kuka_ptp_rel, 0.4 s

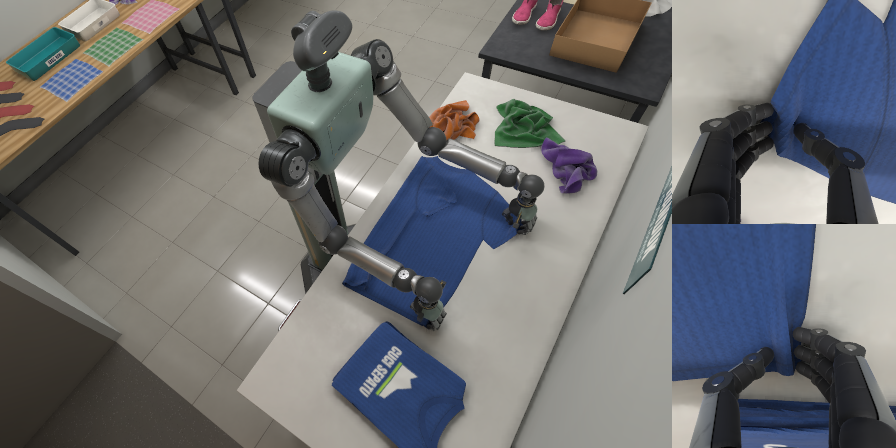R joints 14 0 3 87 -4 -100 1, 544 -250 818, 0 0 -100, 100 -1 0, 23, tips 0 -21 144, 23 19 146, 0 20 146, -23 21 146. L joints 35 0 0 55 -6 -90 6, 657 233 819, 0 0 -100, -100 -1 0, 24, tips 0 21 145, 23 -21 146, 0 -21 146, -23 -19 147. Torso joints 834. Base. Camera 741 -734 2266, -39 37 -84, 82 55 -14

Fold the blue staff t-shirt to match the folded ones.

R: PTP_REL {A1 -1.00, A2 -0.07, A3 0.05, A4 1.26, A5 -0.02, A6 -0.27, A7 -0.03}
R: GRIP(12.2)
R: SET_thumb({thumb_x 0.0, thumb_y 3.5, thumb_z -0.3})
R: SET_index({index_x 0.0, index_y -4.8, index_z 0.9})
R: SET_middle({middle_x 0.0, middle_y -5.1, middle_z 0.8})
R: SET_ring({ring_x 0.0, ring_y -2.2, ring_z -0.1})
L: PTP_REL {A1 -1.35, A2 -0.04, A3 0.06, A4 1.97, A5 -0.07, A6 -0.63, A7 0.05}
L: GRIP(12.6)
L: SET_thumb({thumb_x 0.0, thumb_y -4.6, thumb_z -0.4})
L: SET_index({index_x 0.0, index_y 5.3, index_z 0.2})
L: SET_middle({middle_x 0.0, middle_y 4.3, middle_z 0.0})
L: SET_ring({ring_x 0.0, ring_y 4.1, ring_z -0.1})
